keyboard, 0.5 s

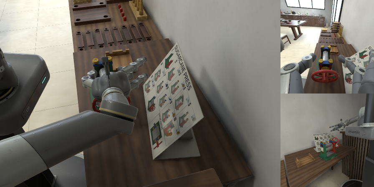R -110 516 584, -20 32 93, 98 -1 22, 69, tips 0 -48 176, 30 124 157, 0 45 178, -30 124 157. Base. Camera 845, 0 73 69, 100 0 0

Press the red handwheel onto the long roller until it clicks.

esc
